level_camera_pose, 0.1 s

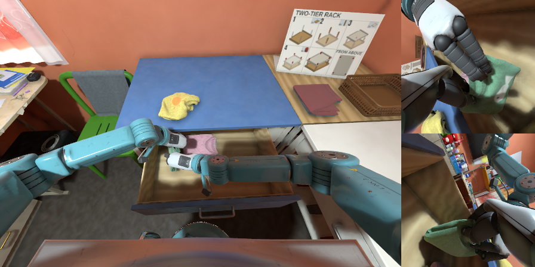R -105 545 253, -31 82 49, -92 -39 8, 1, tips 16 42 122, 17 58 125, 5 58 125. L -109 545 335, -22 84 50, -97 -24 -3, 0, tips 15 -36 125, 22 -50 126, 5 -50 126. Base. Head 0 55. Camera 1290, 0 82 57, 100 0 0
R474636313469582549408461508001t500500500i500500500m500500500 L473636334478584550403476497000t500500500i500500500m500500500 B500500500 E500500

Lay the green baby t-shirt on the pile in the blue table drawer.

R474640316467578552408462498000t503526487i503478490m500490495 L472640336480581555403477498000t504462481i495526487m500513493
